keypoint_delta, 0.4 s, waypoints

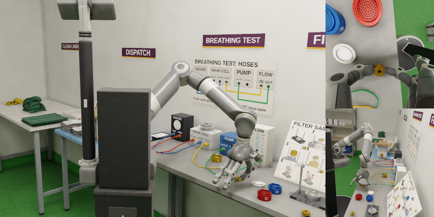R 348 581 1303, -6 100 -1, -88 -6 -48, 23, tips 0 -25 157, 30 98 175, 0 22 160, -30 106 172. Base. Camera 616, 0 19 98, 100 -1 0

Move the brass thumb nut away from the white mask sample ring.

R497491592486499495511500509t500504498i500496501m500493497r500502499 B500500500
